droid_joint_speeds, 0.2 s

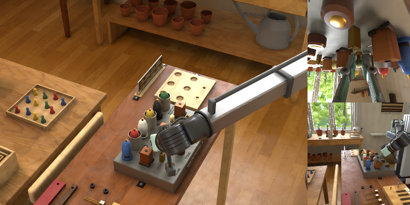R joints -62 89 284 284 -43 -101 -76, 643 795 99, 50 -50 -71, 71 70 0, 13. Torso joints 637. Base. Camera 142 1767 1204, 35 -67 -65, -89 -46 -1

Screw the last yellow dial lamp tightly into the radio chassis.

[0.01, -0.01, 0.002, 0.002, 0.02, -0.01, -0.03, 0.75, 0.000, 0.000, 0.000, 0.00]
